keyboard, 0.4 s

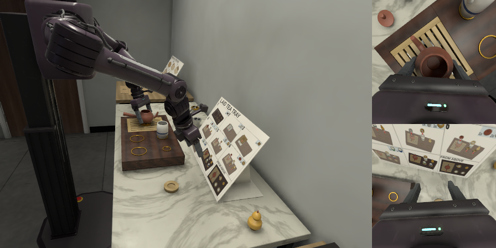R 63 442 724, 37 91 21, 49 0 -87, 71. L -187 504 1112, 34 93 -15, -42 0 -91, 87. Base. Camera 596, 3 43 90, 100 -7 0

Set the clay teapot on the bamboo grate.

L> f2 z15
